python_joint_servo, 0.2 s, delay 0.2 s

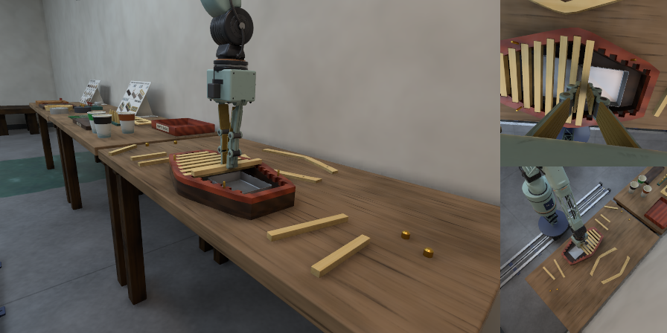R joints 9 44 109 0 27 -6, 756 -114 91, 0 0 -100, -7 -100 0, 17. Torso joints 144. Camera 273 -741 307, 64 71 -29, 75 -66 4
arm.servo_j([0.157, 0.767, 1.909, 0.006, 0.465, -0.096])
arm.gripper.move(0.017)
torso.move(0.144)

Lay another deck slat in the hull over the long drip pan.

arm.servo_j([0.157, 0.788, 1.912, 0.007, 0.440, -0.097])
arm.gripper.move(0.000)
